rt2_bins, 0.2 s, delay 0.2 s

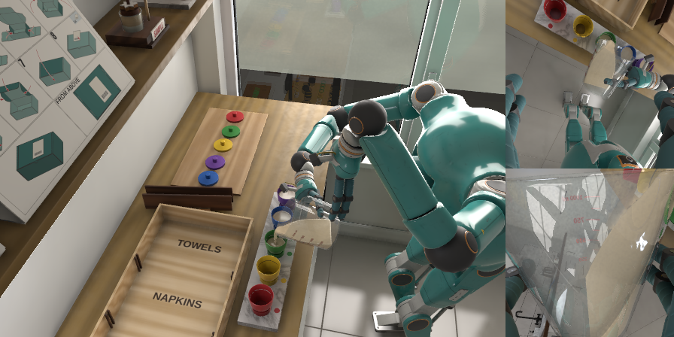R 483 124 140, 1 99 -14, 40 -13 -91, 109, tips 0 -64 146, 12 64 147, -12 60 147. L 471 247 411, 21 -20 -96, 16 -96 23, 126, tips 0 75 145, 12 -74 147, -12 -74 147. Base. Camera 646 1005 1170, 0 -74 -67, -100 3 -3

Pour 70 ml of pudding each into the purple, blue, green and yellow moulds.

0 128 128 128 128 128 128 66 128 128 128 128 128 128 128 128 128 128 128 128 128 128 128 0 128 128 128 128 128 128 128 128 128 128 128 128
